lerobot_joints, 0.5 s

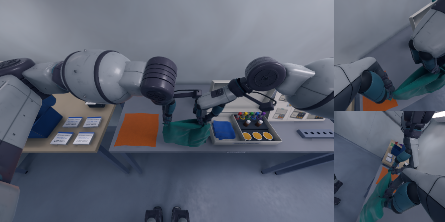R joints 95 73 -84 137 100 -56 -20, 423 -160 271, 0 0 -100, 16 99 0, 0, tips 24 51 153, 36 65 155, 6 60 154. L joints 95 34 -83 139 65 -101 100, 428 -5 266, -23 -1 -97, -97 0 23, 0, tips 17 -50 153, 29 -61 154, 7 -62 156. Torso joints 545. Base. Head 0 50. Camera 136 0 670, 64 0 -77, 0 -100 0
{"right_j1.pos": 95.0, "right_j2.pos": 72.6, "right_j3.pos": -84.4, "right_j4.pos": 136.7, "right_j5.pos": 99.6, "right_j6.pos": -55.7, "right_j7.pos": -20.2, "right_grip.pos": 0, "right_thumb_x.pos": 24.0, "right_thumb_y.pos": 51.1, "right_thumb_z.pos": 153.4, "right_index_x.pos": 35.9, "right_index_y.pos": 65.4, "right_index_z.pos": 155.0, "right_middle_x.pos": 5.7, "right_middle_y.pos": 59.9, "right_middle_z.pos": 154.1, "left_j1.pos": 94.8, "left_j2.pos": 34.4, "left_j3.pos": -82.7, "left_j4.pos": 138.5, "left_j5.pos": 65.0, "left_j6.pos": -101.1, "left_j7.pos": 100.2, "left_grip.pos": 0, "left_thumb_x.pos": 16.7, "left_thumb_y.pos": -49.7, "left_thumb_z.pos": 153.1, "left_index_x.pos": 29.4, "left_index_y.pos": -60.5, "left_index_z.pos": 154.2, "left_middle_x.pos": 7.3, "left_middle_y.pos": -62.4, "left_middle_z.pos": 155.7, "t1.pos": 545.3, "forward.pos": 0.0, "left.pos": 0.0, "turn_left.pos": 0.0, "pan.pos": 0.0, "tilt.pos": 50.0}

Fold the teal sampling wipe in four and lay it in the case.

{"right_j1.pos": 92.9, "right_j2.pos": 71.6, "right_j3.pos": -85.3, "right_j4.pos": 135.3, "right_j5.pos": 97.5, "right_j6.pos": -54.3, "right_j7.pos": -21.0, "right_grip.pos": 0, "right_thumb_x.pos": 24.7, "right_thumb_y.pos": 79.8, "right_thumb_z.pos": 140.8, "right_index_x.pos": 29.0, "right_index_y.pos": 46.5, "right_index_z.pos": 146.3, "right_middle_x.pos": 6.8, "right_middle_y.pos": 51.3, "right_middle_z.pos": 149.3, "left_j1.pos": 93.4, "left_j2.pos": 34.8, "left_j3.pos": -84.5, "left_j4.pos": 137.4, "left_j5.pos": 61.7, "left_j6.pos": -100.1, "left_j7.pos": 98.9, "left_grip.pos": 0, "left_thumb_x.pos": 25.5, "left_thumb_y.pos": -80.1, "left_thumb_z.pos": 140.7, "left_index_x.pos": 28.6, "left_index_y.pos": -41.3, "left_index_z.pos": 145.1, "left_middle_x.pos": 6.4, "left_middle_y.pos": -50.3, "left_middle_z.pos": 149.4, "t1.pos": 545.3, "forward.pos": 0.1, "left.pos": 0.1, "turn_left.pos": 0.0, "pan.pos": -0.1, "tilt.pos": 50.0}
